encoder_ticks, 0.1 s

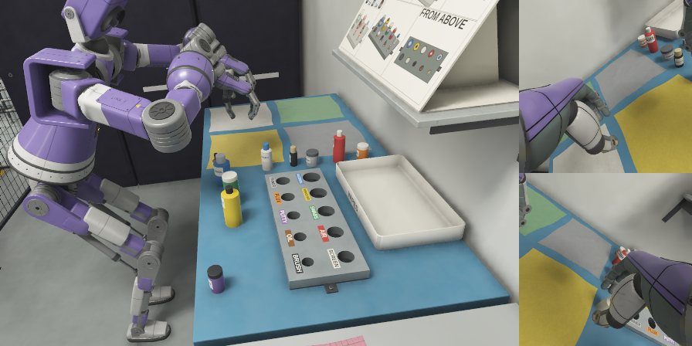R joints 107 40 -66 124 -128 101 -106, 504 -98 165, 0 0 -100, 100 -5 0, 38, tips 15 20 124, 21 73 125, 4 74 125, -12 75 122. L joints 101 38 -59 123 49 -101 65, 512 92 163, 0 0 -100, -100 4 0, 35, tips 16 -23 124, 21 -73 125, 4 -73 125, -12 -75 122. Torso joints 358. Base. Camera 482 -1158 597, 5 85 -52, 99 -10 -8
3268,2505,1301,3459,589,3200,844,38,15,20,124,21,73,125,4,74,125,-12,75,122,3200,2484,1376,3442,2605,901,2791,35,16,-23,124,21,-73,125,4,-73,125,-12,-75,122,358,0,0,2048

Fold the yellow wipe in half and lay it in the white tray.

3230,2511,1273,3468,543,3172,858,39,15,19,124,21,73,125,4,74,125,-12,75,122,3170,2495,1343,3450,2567,937,2806,39,15,-20,124,21,-74,125,4,-73,125,-12,-75,122,358,0,0,2048
